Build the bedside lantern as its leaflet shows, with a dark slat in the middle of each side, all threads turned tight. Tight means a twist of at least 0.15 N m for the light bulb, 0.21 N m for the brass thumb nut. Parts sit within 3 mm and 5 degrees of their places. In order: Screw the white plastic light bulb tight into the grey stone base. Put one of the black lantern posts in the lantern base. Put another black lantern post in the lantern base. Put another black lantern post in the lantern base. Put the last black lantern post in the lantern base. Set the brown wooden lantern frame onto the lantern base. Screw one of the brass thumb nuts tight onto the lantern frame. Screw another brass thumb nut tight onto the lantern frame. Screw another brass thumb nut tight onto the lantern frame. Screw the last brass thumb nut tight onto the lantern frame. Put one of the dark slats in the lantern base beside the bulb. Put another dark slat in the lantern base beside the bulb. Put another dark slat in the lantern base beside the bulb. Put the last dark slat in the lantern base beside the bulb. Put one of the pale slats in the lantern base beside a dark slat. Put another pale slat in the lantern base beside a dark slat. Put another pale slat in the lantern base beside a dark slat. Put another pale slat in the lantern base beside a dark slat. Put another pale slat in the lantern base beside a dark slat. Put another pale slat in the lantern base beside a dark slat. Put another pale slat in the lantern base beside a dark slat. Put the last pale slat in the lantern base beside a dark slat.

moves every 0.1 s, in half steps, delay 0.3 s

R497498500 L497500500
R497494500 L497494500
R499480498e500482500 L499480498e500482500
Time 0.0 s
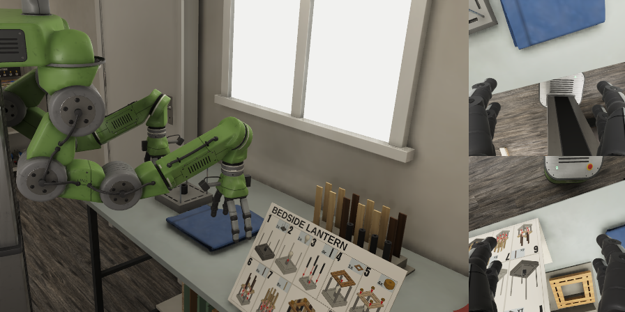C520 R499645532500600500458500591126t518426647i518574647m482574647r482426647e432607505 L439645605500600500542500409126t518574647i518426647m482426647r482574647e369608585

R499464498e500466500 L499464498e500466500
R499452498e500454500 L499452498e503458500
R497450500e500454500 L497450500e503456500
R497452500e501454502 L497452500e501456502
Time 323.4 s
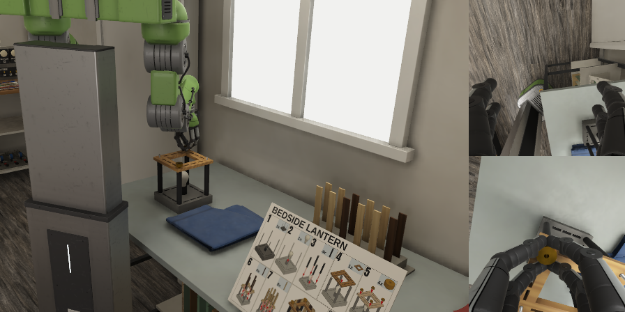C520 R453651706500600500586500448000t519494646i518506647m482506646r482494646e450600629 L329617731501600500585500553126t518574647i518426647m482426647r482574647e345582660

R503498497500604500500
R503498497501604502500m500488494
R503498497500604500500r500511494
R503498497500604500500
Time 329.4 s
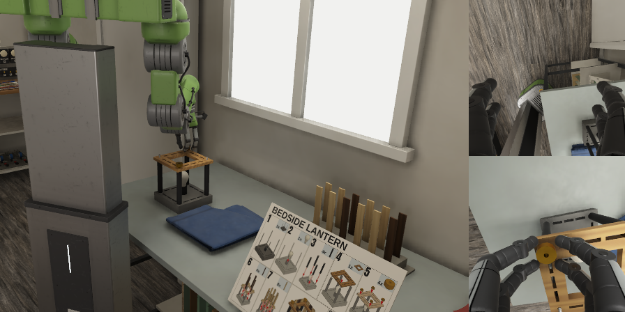C520 R453651706500600500570500428021t518481646i518519646m482518647r482481646e450600630 L329617731501600500585500553126t518574647i518426647m482426647r482574647e345582660

R500498497500398500500t500504500
R500500497500434500500t500504500i500496500m500495500r500504500
R503500497501472502500t500504500i500496500m500495500r500504500
R503498497501492502500t500504500i500496500m500495500r500504500
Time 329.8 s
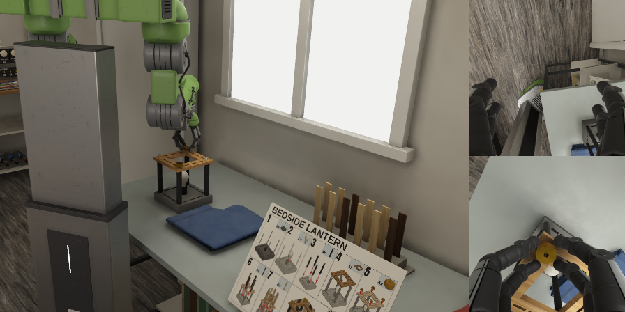C520 R453651706500600500600500500015t518485646i518516646m482515647r482484646e450597629 L329617731501600500585500553126t518574647i518426647m482426647r482574647e345582660

R500498497500496500500t500504500i500496500m500495500r500504500
R500498497500496500500t500499500i500496500m500495500r500504500
R500498497500496500500i500496500m500495500r500504500
R502500496500496500500i500495500r500504500
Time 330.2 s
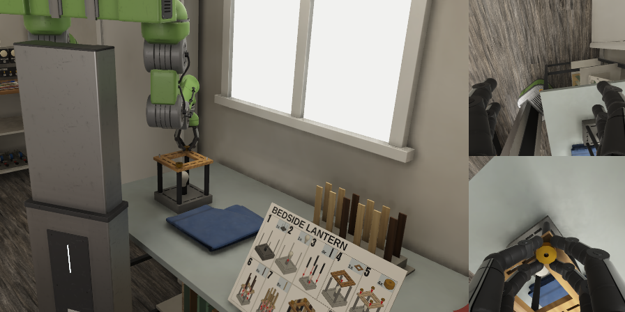C520 R453651706500600500599500513008t518488647i518512646m482510647r482488646e450597629 L329617731501600500585500553126t518574647i518426647m482426647r482574647e345582660

R500500497500504500500i500499500r500504500
R500498497500542500500r500503500
R500498497500580500500t500504499i500494498m500493497r500505498
R502500499500600500500t500508497i500489495m500488494r500509495
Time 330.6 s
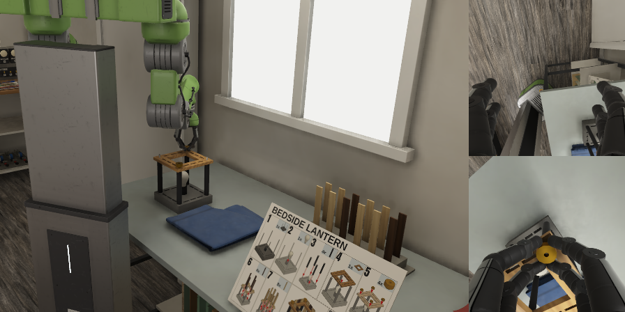C520 R453651706500600500599500516006t518487647i518509647m482506647r482491647e450597629 L329617731501600500585500553126t518574647i518426647m482426647r482574647e345582660

R500500497500604500500t500510496i500487494m500484492r500513493
R500498497500604500500i500489495
R500498497502604499500
R500498497502604499500
